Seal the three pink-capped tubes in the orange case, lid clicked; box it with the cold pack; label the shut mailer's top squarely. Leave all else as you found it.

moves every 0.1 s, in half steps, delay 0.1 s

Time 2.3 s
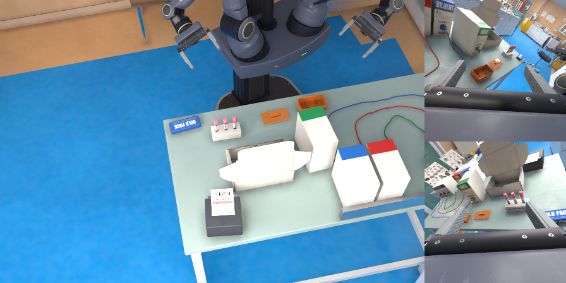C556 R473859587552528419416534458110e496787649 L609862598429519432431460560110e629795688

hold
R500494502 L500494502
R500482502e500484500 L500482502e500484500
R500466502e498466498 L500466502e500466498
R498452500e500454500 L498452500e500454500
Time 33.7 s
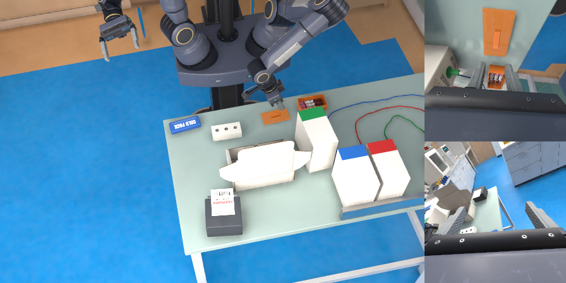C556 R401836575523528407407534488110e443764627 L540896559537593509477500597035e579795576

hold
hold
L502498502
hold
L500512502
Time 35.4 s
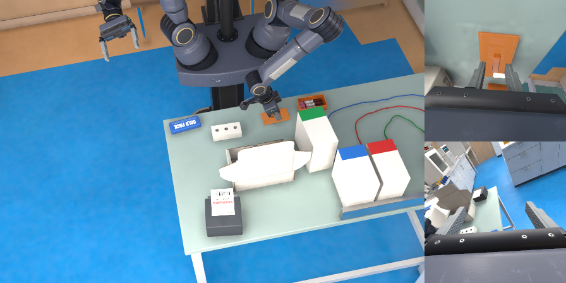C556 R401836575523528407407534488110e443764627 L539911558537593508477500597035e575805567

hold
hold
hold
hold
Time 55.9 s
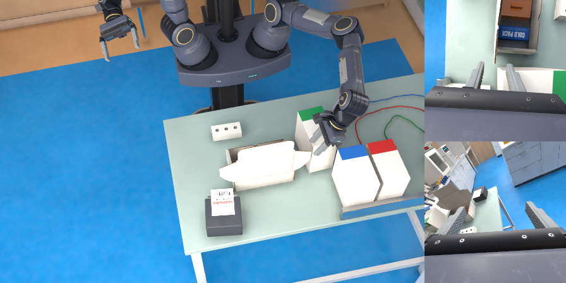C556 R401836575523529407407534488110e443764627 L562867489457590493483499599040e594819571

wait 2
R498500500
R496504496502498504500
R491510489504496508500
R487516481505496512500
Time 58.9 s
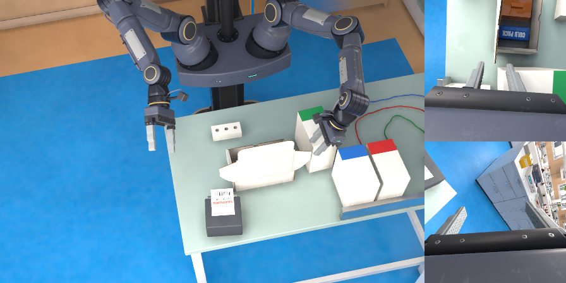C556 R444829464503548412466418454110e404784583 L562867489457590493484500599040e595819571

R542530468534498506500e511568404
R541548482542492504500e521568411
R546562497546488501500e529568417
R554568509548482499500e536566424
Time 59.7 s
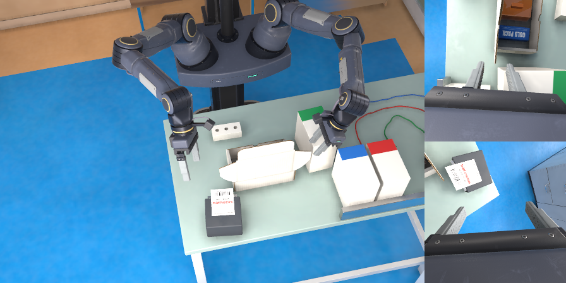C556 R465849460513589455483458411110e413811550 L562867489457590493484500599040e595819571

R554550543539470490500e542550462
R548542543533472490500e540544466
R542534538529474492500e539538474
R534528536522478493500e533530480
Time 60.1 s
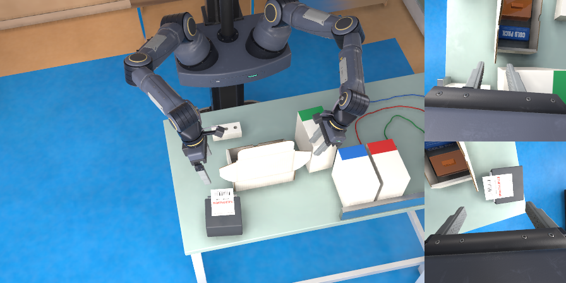C556 R477860468526596486501485401110e421821542 L562867489457590493484500599040e595819571

R528522532520482493500e529526486
R519514523514486495500e525522487
R513506515508490494500
R506504508
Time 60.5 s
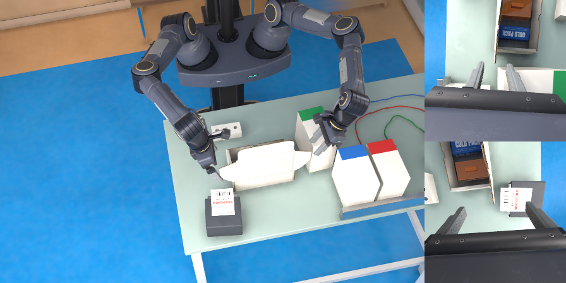C556 R483865474531595504515499401110e427827539 L562867489457590493484500599040e595819571

R500500504
hold
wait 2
R500498504
R498496506
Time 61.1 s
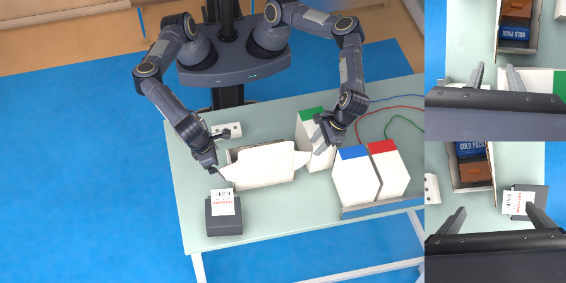C556 R483865475532594506517500401110e427828539 L562867489457590493484500599040e595819571

hold
hold
hold
R506514500502498500460 L490520499500500500496
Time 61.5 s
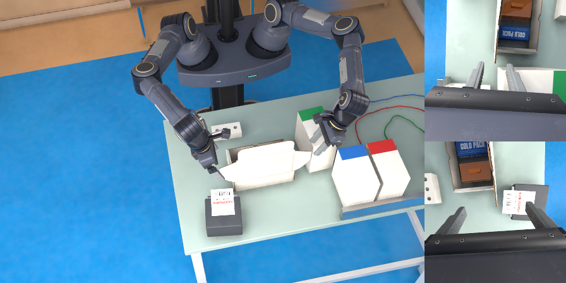C556 R483865475532594506517500401110e426827539 L562867489457590493484500599040e595819571

R510526499502498500460 L480540497
R510522501502498500460 L476550497502500500500
R504508502 L478542499
R504512504500500500460 L484524501500500500462
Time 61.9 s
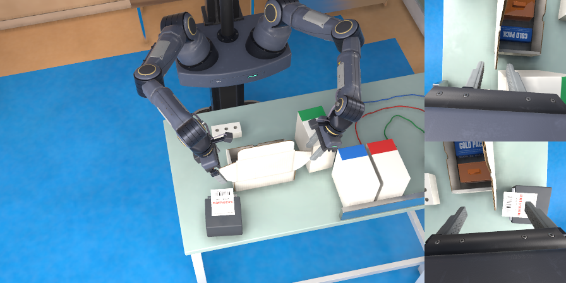C556 R485869475532594507518501402100e428829538 L559874488457590494484499599038e594822570

R508524504500500500460 L494508504
R510532505500500500465
R510530507
R506518504 L500498502
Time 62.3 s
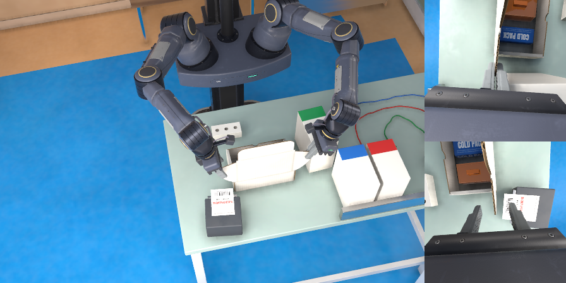C556 R486873475532594508518502402043e428832537 L557878488457590494484499599003e595823569

hold
hold
R500498504500500500464
hold
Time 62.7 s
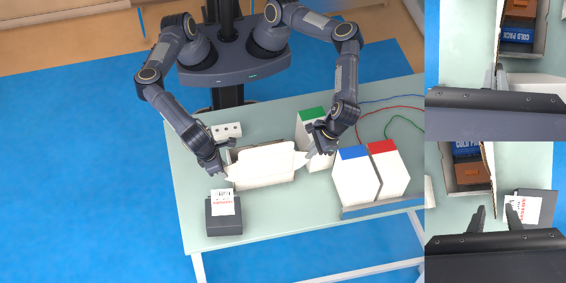C556 R487876475532594507518502402036e428833537 L557878488457590494484499599002e594823569

hold
hold
hold
hold
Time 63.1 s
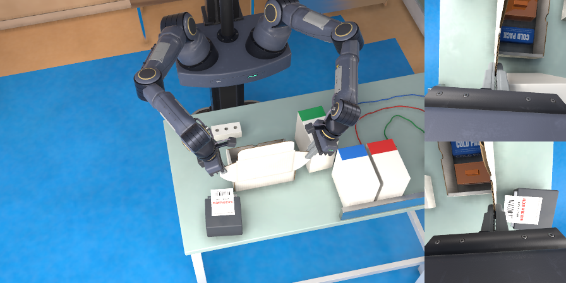C556 R487876475532594507518502402002e427833537 L557878488457590494484499599002e594823569

R500498508498514500500 L498498508498484500500
R499498514498530500500 L497498514498470500500
R499498520498536500500 L495498518498464500500
R499498518500536500500 L493498518500464502500
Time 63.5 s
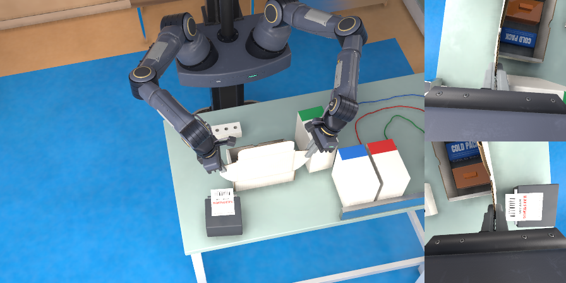C556 R487876477533594502504501400002e423832539 L557878489459590487470500595002e598820573

R497498516500536500500 L489498517500464502500
R495498516500538500500 L487498517498462502500
R495498516498536500500 L483498515498464502500
R495500516500536500500 L483498515498464500500
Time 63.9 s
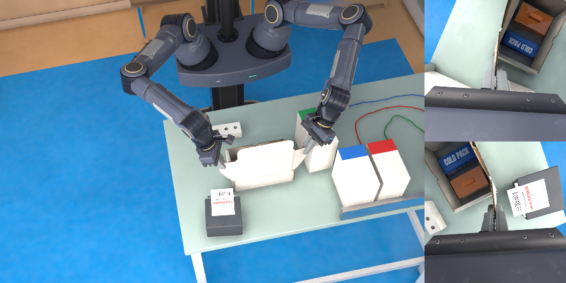C556 R487876480532594493478500402002e416830542 L555878492463590476446501584002e601813580

R497498514500536500500 L481498513500464500500
R497498514500538502500 L481498513500464502500
R499498514500538502500 L481498511498464500500
R499500514500538500500 L481498511498464500500
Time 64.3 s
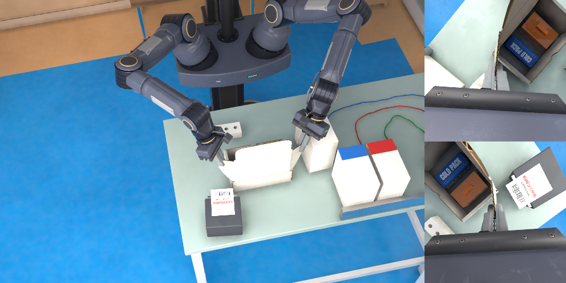C556 R486876483529594484454499411002e411826545 L551878495471589466426501567002e599805584

R499500514500536500500 L479498511498464500500
R501500514498536500500 L479498511498464500500
R501500516496536500500 L477500511494464500500
R501502516492536498500 L477502513492464500500
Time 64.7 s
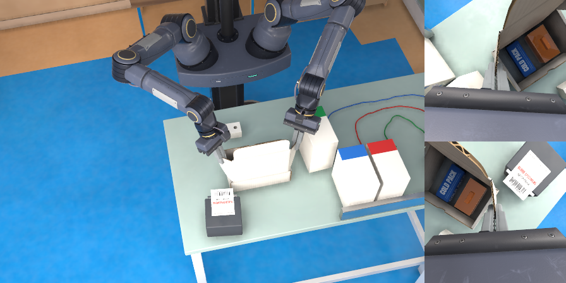C556 R486876485525594475432499427002e410821548 L547878496481589458411502545002e593797586

R501504518490536497500e497480510 L477502515488464501500
R503504520488538495500e499480510 L477504515486464501500e432454504
R505504518488538495500 L479504513486464501500e424458502
R509504519488536493500 L479506513486466503500
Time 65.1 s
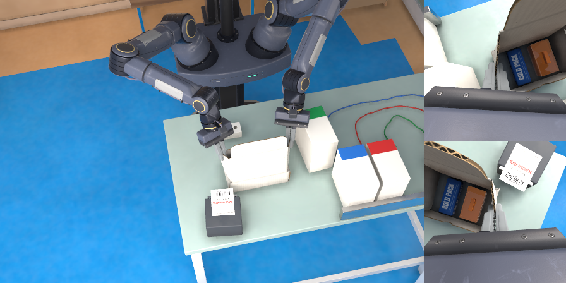C556 R487877489519590462415496448002e408816550 L542879499493585447402504519002e581787587

R511506517488536493500 L483506511486466503500
R513506517488536491500 L483506511486464503500
R513506517490534491500 L483506511486464505500
R511508517486532491500 L485508509484466505500
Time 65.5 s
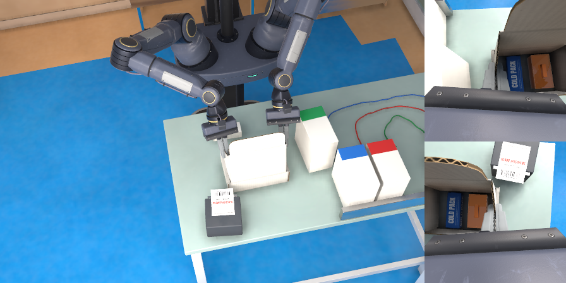C556 R489879491513586450404498472002e411811552 L539880501506579439400503493002e566781587

R505512518478522493500e508498496 L491514514478478501500
R499518520472508492500 L495520518472492496500
R497520522468502494500 L499524520468498494500
R497524522464500494500 L499526520464500494500
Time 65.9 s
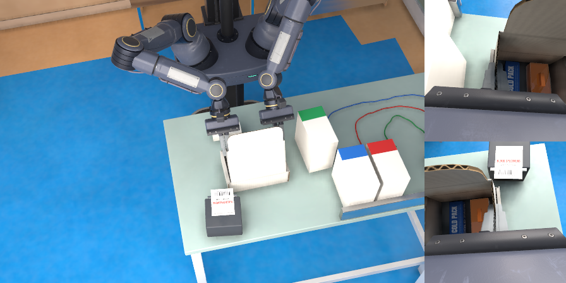C556 R490882495511575435401501484002e412810551 L537883503514566426402500481002e558781584

R497526520464500496500 L499528516464500494500
R497526518466500496500 L497528516464498494500
R497526516466502494500 L497528514464498494500
R497526514466500494500 L497528512466500494500
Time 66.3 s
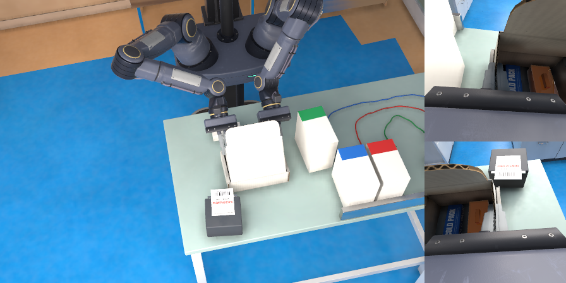C556 R489887499514555417401501484002e412817548 L536889507517544412402499481002e558790574

R499518510476500497500 L500520508476500497500e491560451
R502506506 L500510504e501530478
hold
L502502502500500500500
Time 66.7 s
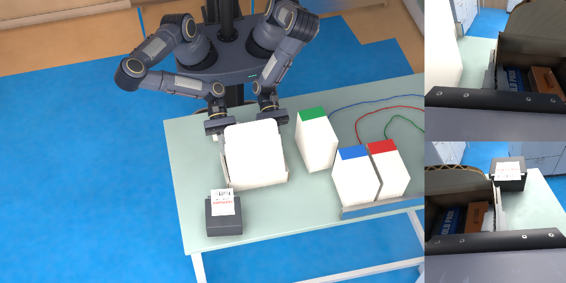C556 R488890500515542410401501484002e412827544 L536892508517531406402499481002e555801565

hold
hold
R502498502502500500514
hold
hold
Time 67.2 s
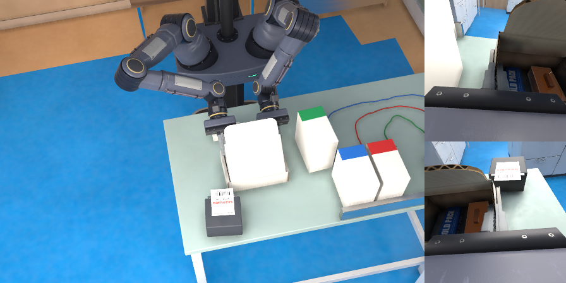C556 R488890500515542410401501484003e413827544 L536892508517530406402498482002e555801565

hold
hold
R497490520
R494476544500500500484 L502500502
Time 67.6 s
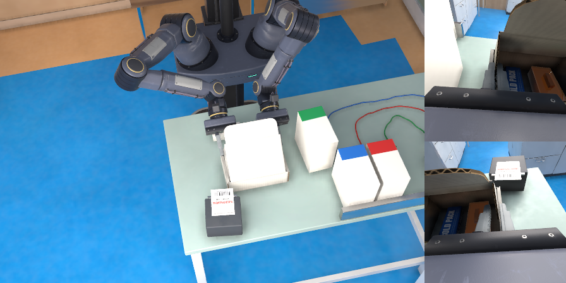C556 R489890500515543411401501484016e413826544 L536892508517530406402499482002e555802564

R501458556504498502500
R511444549512494505500
R524430539518490507500
R534418532522486509500
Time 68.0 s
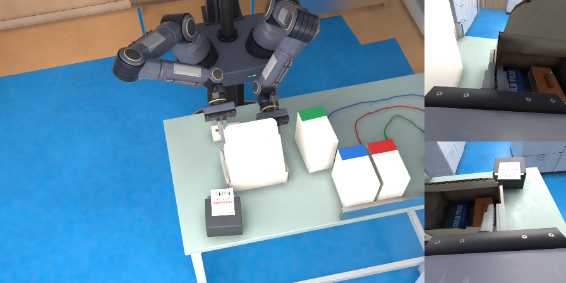C556 R489881511517548414402500481000e412818547 L536892508517530406402499482002e555801564

R539418526526484509500e497412558
R541420520528484510500e497428554
R538438510530484510500
R536454496532482510500
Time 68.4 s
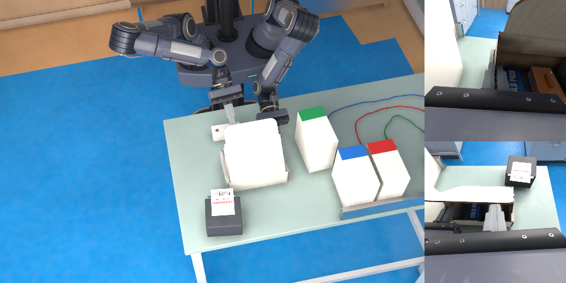C556 R497864515521564426405498470000e412800558 L536892508517530406402499482002e555802564

R535476478534480510500
R534494466535478512500
R524514473530482510500
R512524495520488507500
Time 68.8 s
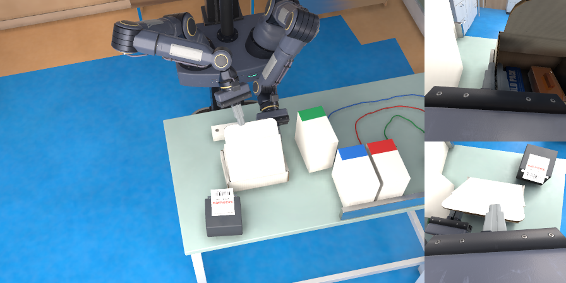C556 R504861510525581447410499457000e414798558 L536892508517530406402499482002e555801564

R503528516510494505500
R499528526e496514492
R495532526
R495538522 L500500502
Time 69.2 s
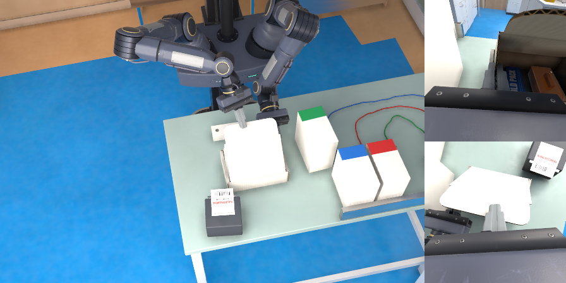C556 R505866512525585453412500453000e415802555 L536892508517530406402499482002e555802564

R497542516
R499546510
R500548502
R502544494
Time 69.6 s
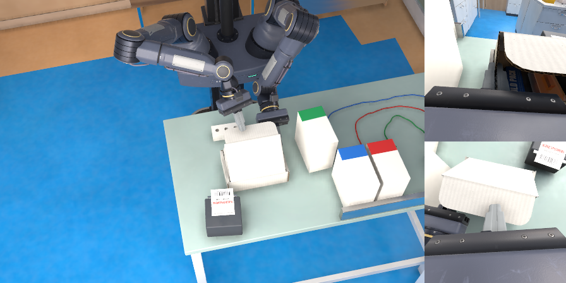C556 R504875514525585453411500453000e415805553 L536892508517529406402499482002e555802564

R503540486
R503536482
R502518492
R500498506502500500500
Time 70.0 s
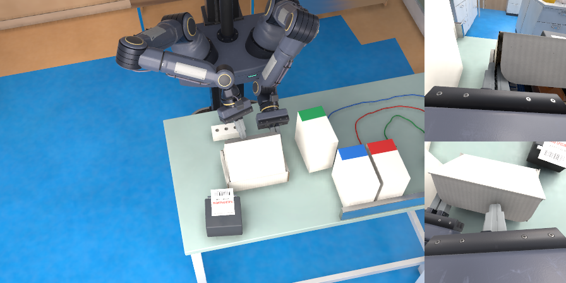C556 R505881512525584453412500453000e416809550 L536892508518529406402499481002e555802564

R497486516e494496504
R497478518
R497484512
R500492506
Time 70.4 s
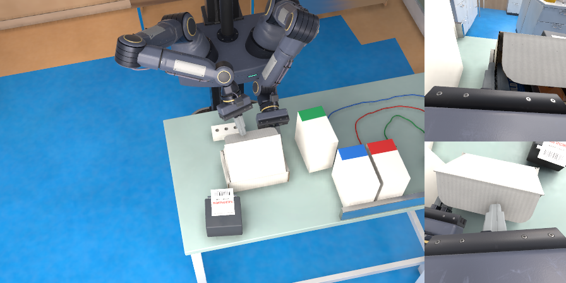C556 R504878514525585453412500453000e415807551 L536892508518530406402499481002e555802564

hold
hold
L500500502502500500514
hold
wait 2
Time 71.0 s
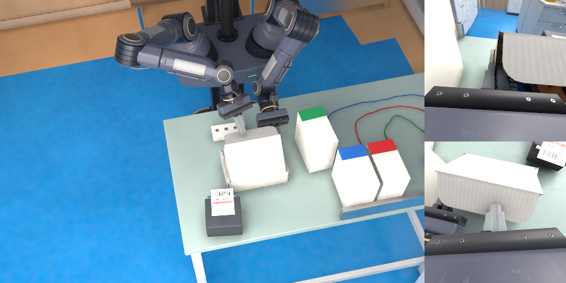C556 R504878514525585453412500453000e415807551 L536892508518530406402499481002e555802564

hold
hold
L499494514e510500503
L494486540e524500503
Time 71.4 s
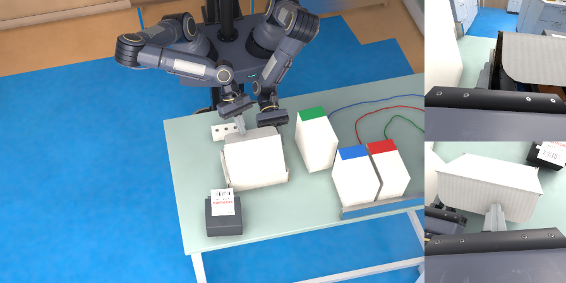C556 R504878514525585453412500453000e415807551 L536892508518531407402499481016e555801564

L495478558502504500484e525488511
L505474554506512496500e529468528
R500500502 L516470541512520495500
R498504504 L523466519519530491500
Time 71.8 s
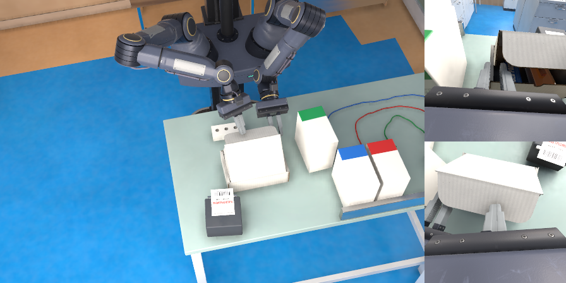C556 R504878514525585453412500453000e415807552 L536888518513534407401501487016e560798567

R498508506500498500500 L516454503525538489500
R496510506 L494438492525542487500
R496508506 L475420487525544485500
L465414486525544485500
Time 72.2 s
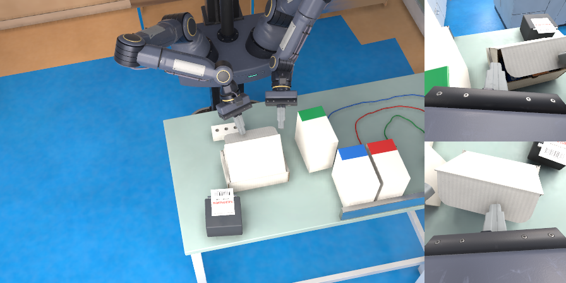C556 R504879515525585454412500452000e415807552 L537877518492548413401509515000e571782588

L463418484525544487500
L461432482525544489500
L461454474525544487500
L460496460525544485500
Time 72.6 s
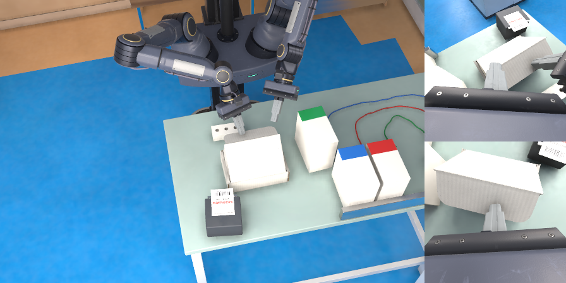C556 R504880515525585454412500452000e415807552 L529861513472564428412513546000e571771608

L463534446523542485500
L465554438523542487500
L465558436523542485500e486562391
L465562436523544485500e478574389
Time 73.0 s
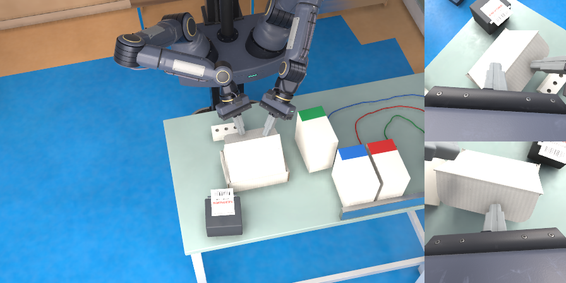C556 R504880515525585454412500452000e415807552 L522868501460578452433511573000e566776594

L467560438523542485500e468582392
L467558436523542485500
L469556444519538487500
L477550473513526491500
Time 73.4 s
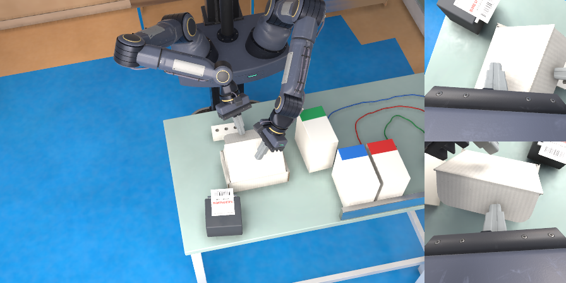C556 R504879515525585454412500452000e415807552 L515881488459589479459503591000e560793571

R502504502 L486540499506514494500
R504512504 L493526512
R504518502 L497514512
R504520498 L502506508
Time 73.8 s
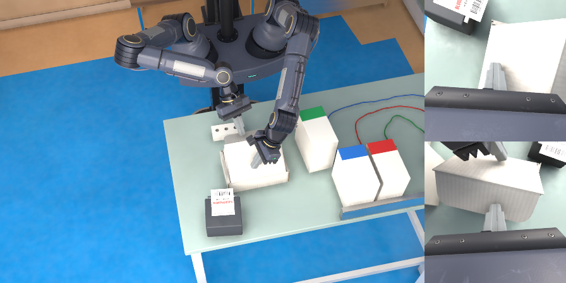C556 R504881515525585454412500453000e415808551 L512889487460591487468500595000e555803563

R504520494 L502504508
R505518490 L500504506
R505518488 L500504506
R505518488 L500504506
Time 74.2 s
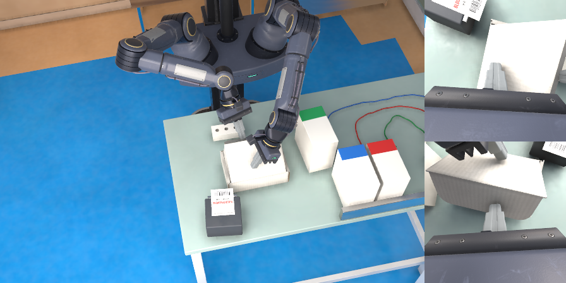C556 R504885514525585454412500453000e416810549 L512890487460591486468500595000e555803564

R505516488 L500506506
R505516490 L500506508
R502516494 L500508508
R502516496 L499508510
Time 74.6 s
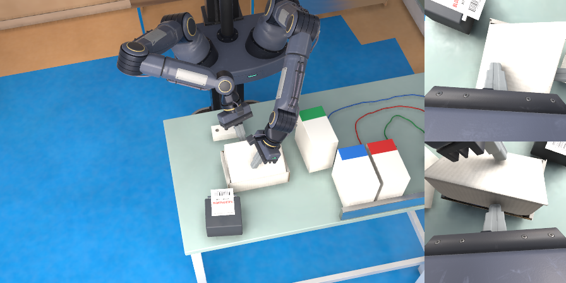C556 R505889512525585454412500452000e417813548 L512890487460591486468501595000e555803564

R502516498 L500508508
R502518500e501520490 L500510508
R502518504 L500510508
R500520506 L500512508
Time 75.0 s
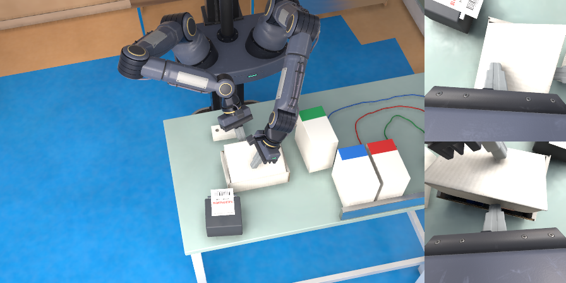C556 R505893512525585454412500453000e417815546 L512892488460591486468501595000e556803564

R499518510 L500512508
R499508514 L500510508
R499498516 L500510506
R497492518 L500510506
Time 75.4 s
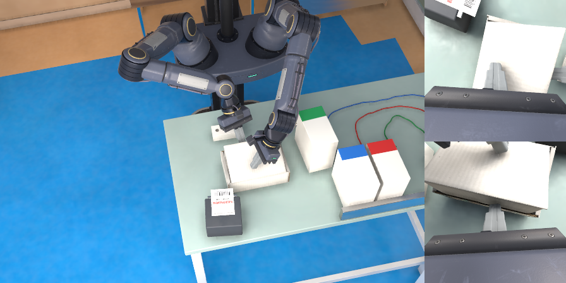C556 R504896515525585454412500453000e417817545 L512893489460591486468500595000e556803564

R497492518
L500506506
hold
hold
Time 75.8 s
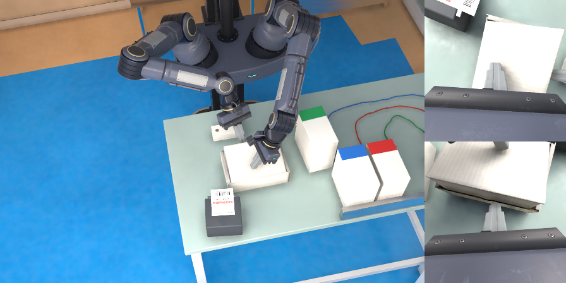C556 R504895517525585454412500452000e417816546 L512893489460591486468500595000e556803563

hold
R495488526 L502506504
R486480541496498504528 L502508502
R464484528489492513500 L502510502
R446494497483484523500e481478521 L502514504
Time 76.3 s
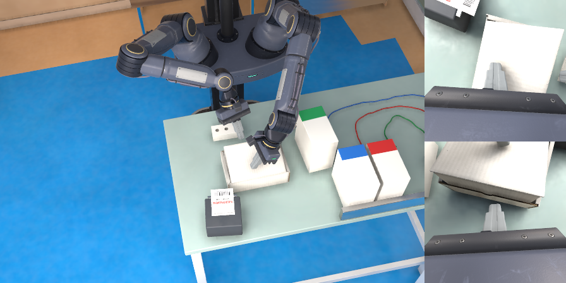C556 R502893521525585453412499452000e416813548 L512893489460591486468500595000e556803563

R433500474478480531500e477480523 L502516502
R426500464476478535500e479480523 L502516502
R426500462474478535500 L502514502500500500500
R426500458472478535500 L502512500
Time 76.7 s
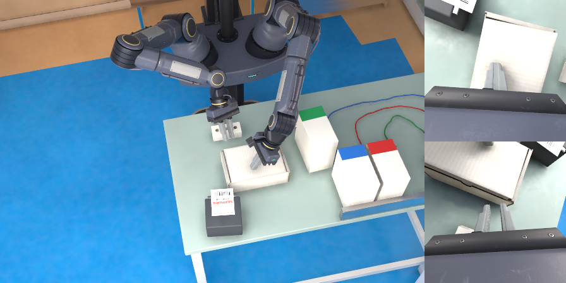C556 R490892518515581444422475443025e412808553 L512896489460591487468500595000e556804563

R438502457472478535500 L502514500
R453500451474478537500 L502506500
R473498444474478537500 L504484502
R489498437472478535500 L506458502
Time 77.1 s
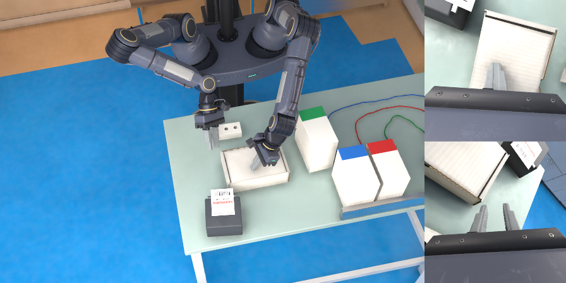C556 R476893508506571430442446439028e410805556 L512897489460591487468500595000e556805562

R506498434472478535500e528528469 L514434505
R518498429472478535500 L524424507
R528498425474478535500 L538424510
R530496426474478535500 L543424510
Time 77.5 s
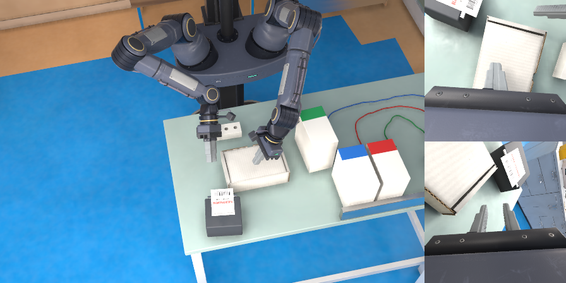C556 R476893493502557418469422445028e415810550 L514886490460591487468500595000e557799567

R532498428474478535500 L545424511
R530498432474480533500 L541428510
R520498459483488519500 L528454508
hold
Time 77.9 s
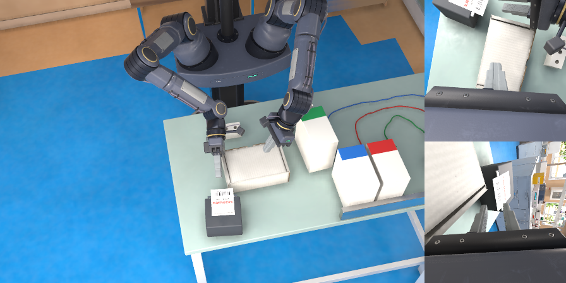C556 R483892477503542409498409458028e425815544 L523870492460591487468500595000e562792573

hold
R500498502500500500500 L500500504
hold
hold
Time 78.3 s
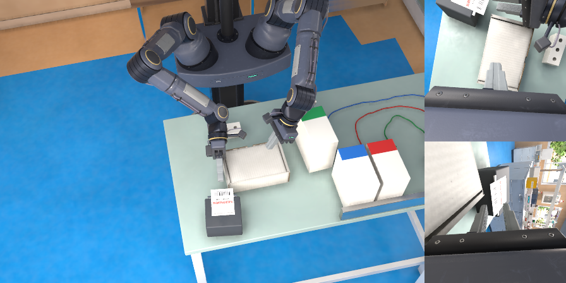C556 R484892475503539408502408461028e426816543 L525868492460591487468500595000e562791574

R501508486
R500518468
R500516460
R498514460500500500472 L500500500
